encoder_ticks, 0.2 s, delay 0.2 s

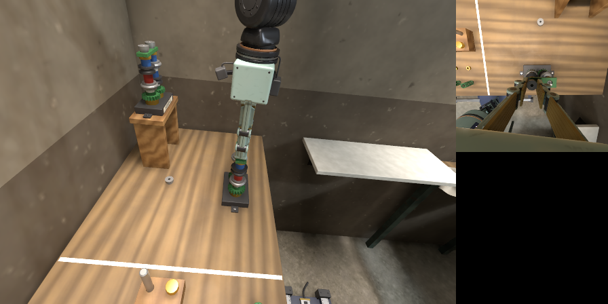R joints -16 27 111 0 42 -36, 689 194 217, 0 0 -100, 80 -61 0, 27. Torso joints 143. Base. Camera 301 462 566, 68 -39 -62, -44 -89 8
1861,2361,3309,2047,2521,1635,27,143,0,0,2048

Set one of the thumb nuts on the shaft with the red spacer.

1861,2362,3309,2046,2520,1902,16,143,0,0,2048
